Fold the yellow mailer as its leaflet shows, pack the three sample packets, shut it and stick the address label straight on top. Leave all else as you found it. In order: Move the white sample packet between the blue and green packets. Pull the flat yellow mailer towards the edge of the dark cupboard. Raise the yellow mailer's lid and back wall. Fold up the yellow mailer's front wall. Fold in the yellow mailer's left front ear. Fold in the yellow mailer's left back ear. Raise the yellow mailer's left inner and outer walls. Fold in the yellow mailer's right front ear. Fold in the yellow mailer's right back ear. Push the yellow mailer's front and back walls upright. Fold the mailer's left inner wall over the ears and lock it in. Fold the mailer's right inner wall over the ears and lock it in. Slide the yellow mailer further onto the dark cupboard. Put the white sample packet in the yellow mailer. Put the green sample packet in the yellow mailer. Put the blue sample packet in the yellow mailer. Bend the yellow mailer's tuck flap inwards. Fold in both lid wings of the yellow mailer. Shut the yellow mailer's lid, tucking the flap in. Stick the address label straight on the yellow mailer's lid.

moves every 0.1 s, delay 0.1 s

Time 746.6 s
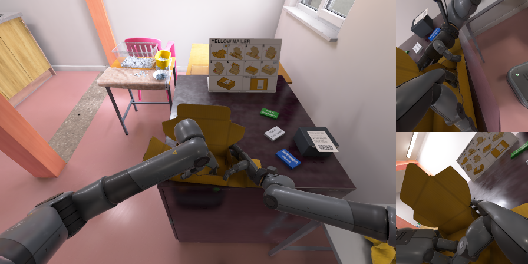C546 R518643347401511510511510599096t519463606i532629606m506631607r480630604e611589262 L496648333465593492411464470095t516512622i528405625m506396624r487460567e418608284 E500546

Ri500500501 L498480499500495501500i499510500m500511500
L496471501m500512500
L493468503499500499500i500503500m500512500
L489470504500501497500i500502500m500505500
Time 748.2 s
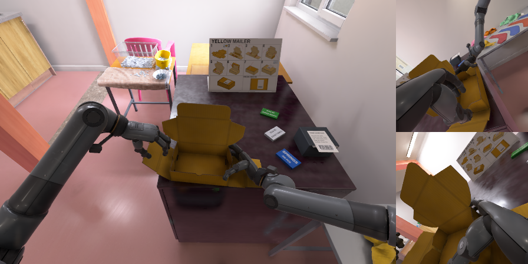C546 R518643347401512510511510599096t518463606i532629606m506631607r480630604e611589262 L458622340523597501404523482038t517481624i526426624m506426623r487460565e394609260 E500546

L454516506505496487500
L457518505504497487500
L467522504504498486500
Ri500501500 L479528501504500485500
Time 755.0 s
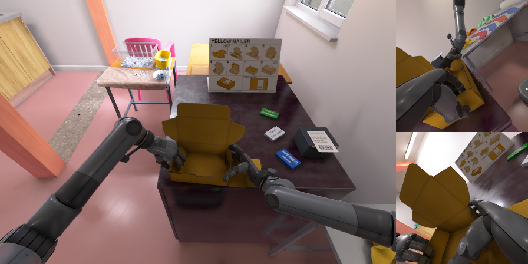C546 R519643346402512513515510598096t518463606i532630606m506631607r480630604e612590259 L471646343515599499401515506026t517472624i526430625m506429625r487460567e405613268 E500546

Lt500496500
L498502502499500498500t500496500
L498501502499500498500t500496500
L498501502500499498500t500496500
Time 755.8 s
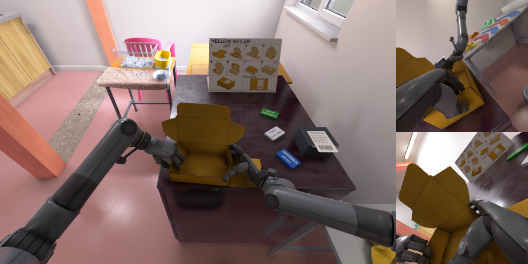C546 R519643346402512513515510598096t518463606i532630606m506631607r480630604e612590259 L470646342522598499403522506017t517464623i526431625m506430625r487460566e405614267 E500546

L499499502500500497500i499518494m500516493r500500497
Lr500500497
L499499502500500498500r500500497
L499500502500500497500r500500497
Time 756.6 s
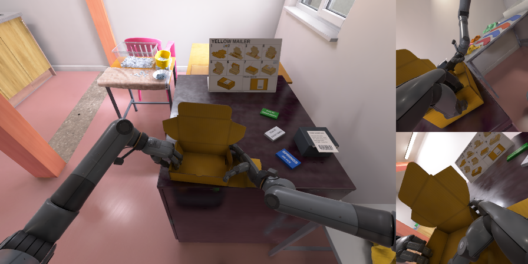C546 R519643346402512513515510598096t518463606i532630606m506631607r480630604e612590259 L470646343527596499404527506011t516461622i525433624m506432624r487459558e405614266 E500546

Lm500517493r500499499
hold
hold
Ri500500501
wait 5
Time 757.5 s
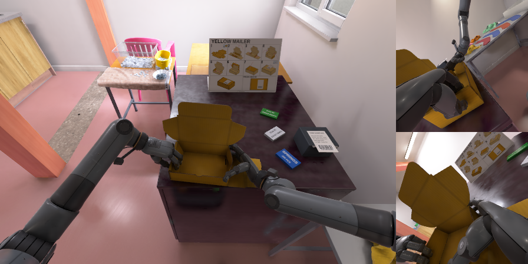C546 R519643346402512513515510598096t518463606i532630606m506631607r480630604e612590259 L470646343527596499404527506011t516461622i525433624m506432624r487458557e405614266 E500546

hold
hold
hold
hold
Ri500499501
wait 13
Lt505473487r500499500
hold
Rt484504499i500499500
Rt484504500
Ri500499500
hold
hold
hold
hold
hold
hold
hold
Ri500500501
hold
hold
hold
hold
hold
hold
hold
L499500502499500497500
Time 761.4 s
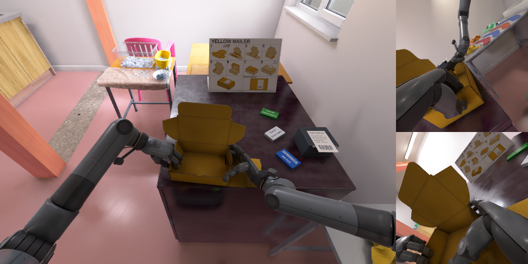C546 R519643346402512513515510598096t518463606i532630606m506631607r480630604e612590259 L470646343527596499404527506011t517461622i525433624m506432624r486457557e405614266 E500546

Ri500499500 L498500502499500494500
L498501502500499493500
L498501502500499494500
L499500502500500494500
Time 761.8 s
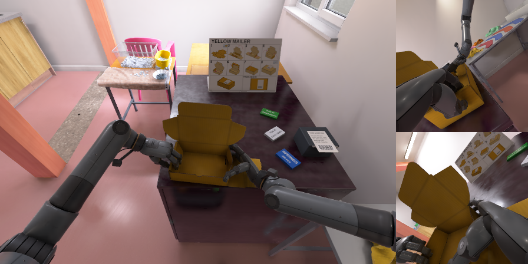C546 R519643346402512513514510598096t518463606i532629606m506631607r480630604e612590259 L469646343534594499406534505011t517460622i525433624m506432625r486457557e405615265 E500546

L499500502499500493500t505475488i499519493m500518492
L499500502499500493500
L499500501499500493500
L499501501500500493500
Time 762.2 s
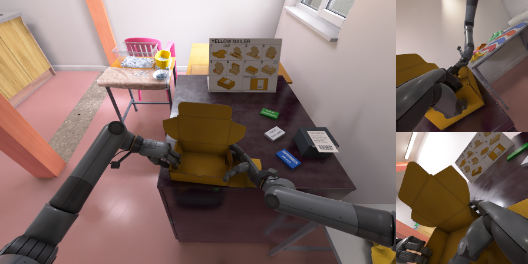C546 R519643346402512513514510598096t518463606i532630606m506631607r480630604e612590259 L469646343542591498410542505010t517460621i525434624m506433625r486457557e406616264 E500546

L499501502500500494500
hold
hold
Ri500500501
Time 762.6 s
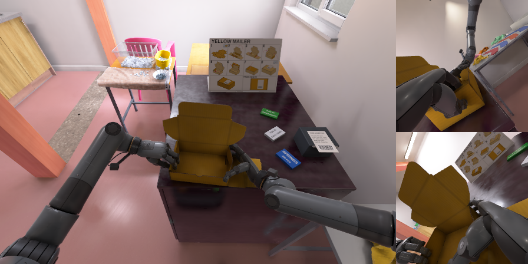C546 R519643346402512513514510598096t518463606i532630606m506631607r480630604e612589259 L469646343548588498412548505006t517458621i525437623m506436624r486457557e407617263 E500546

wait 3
L501500501
hold
L501500501
hold
hold
L501502501499500500500
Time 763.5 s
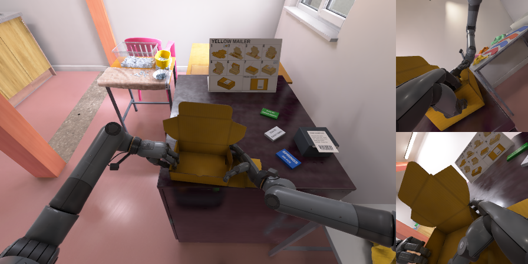C546 R519643346402512513514510598096t518463606i532631606m506631607r480630604e612589259 L469646343547588498412547505005t517458621i525437623m506436623r486457557e407617263 E500546

Ri500498500 L502504501499500502500
L502504501500500503500
L503504501500500504500
L504504501500500507500
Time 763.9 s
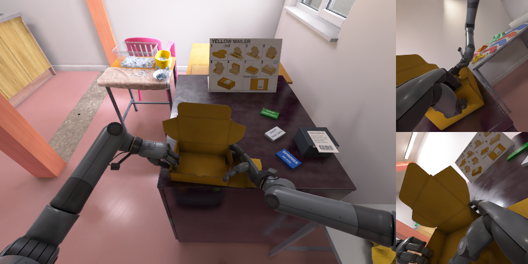C546 R519643346402512513514510598096t518463606i532629606m506631607r480630604e612590259 L469647343544590498410544505005t517458621i525438623m506437623r486457557e407617263 E500546

Ri500500501 L504504500501500510500
L504505500500500513500
L505507500500500514500
L505508500500500513500
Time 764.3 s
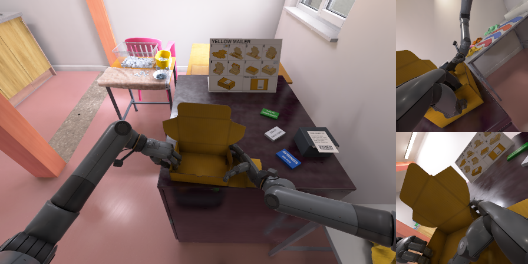C546 R519643346402512513515510598096t518463606i532630606m506631607r480630604e612590260 L470647343529596499404529506004t517458621i525438623m506437622r486457557e406615265 E500546

L504509500500500511500
L504511500500500509500t504477489i499512496m500511495
L503512500499500508500
L503513500499500508500t504474486i499511497m500510497
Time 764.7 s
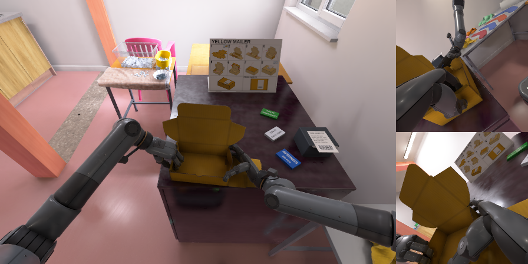C546 R519643346402512513515510598096t518463607i532630606m506631607r480630604e612590260 L470647343514599501401514506004t517459621i525439622m506438621r486457557e405613268 E500546

L503515500499500508500
L503515500499500510500
L504515500499500512500
L503515500499500509500
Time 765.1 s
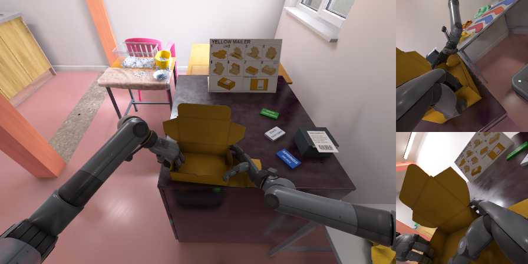C546 R519643347402512513514511598096t518464607i532630606m506631607r480631604e612590260 L470648344502600501400502506003t517458620i525439623m506438622r486457556e405612271 E500546

hold
Rt484502498i500498501
hold
Rt484501498
R501503502i500499501 L501512500
R501498503 L502510500
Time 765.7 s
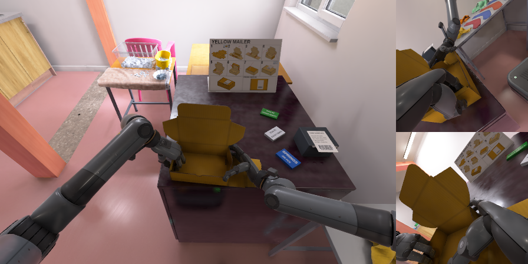C546 R519643347402512513514511598096t518464607i532629606m506631607r480631604e612590260 L470648344497600502400497506003t516459621i525440623m506438622r486457557e405611272 E500546

R503494503 L502507500
R506492504t488501498 L502505500
R517494503505500500500t493500498 L500504500
R528495500 L499502499
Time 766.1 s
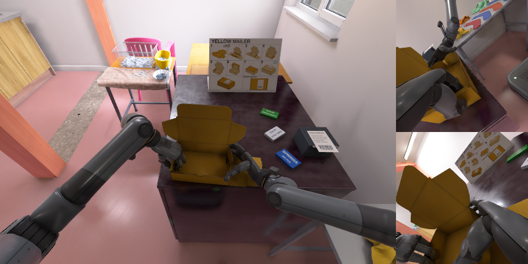C546 R520641346402512514515510598096t508464606i532629607m506631607r479631604e613588259 L471647343497600501400497506004t516459621i525439623m506438622r486457556e405611272 E500546

R534497496503500499500i500500501 L500500492499499501500t505472486i499514495m500513495
R533496492503500499500t509498500i500501499 L500500484500498500500
R527498481503502497500t512498501 L500500481500498500500
R521500469504504495500 L499500482
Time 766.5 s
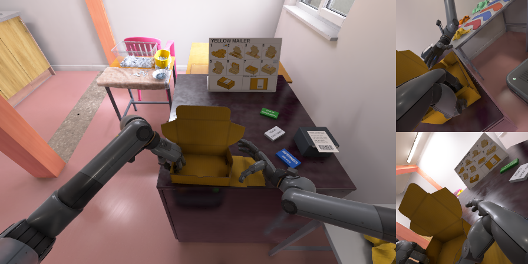C546 R533639344402513515515506599096t506464605i532629607m506631607r480631604e617580255 L470647339497600500400497504004t517458621i525438623m506438623r486457556e403612268 E500546

R518500460504505494500t505499500e511477476 L500501482500498501500
R517501455505505493500e510473477 L501501483
R516501453505505492500 L501501489
R516501453505506492500
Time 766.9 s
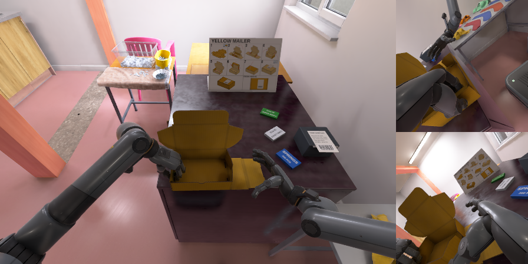C546 R542639328405521523523498597096t516463606i532630606m506631607r480631604e622570245 L471647331496600501400496502003t517458621i525438624m506439623r486457556e401613262 E500546

R516502454505506492500
R514502457504505493500
R508501473502503496500
hold
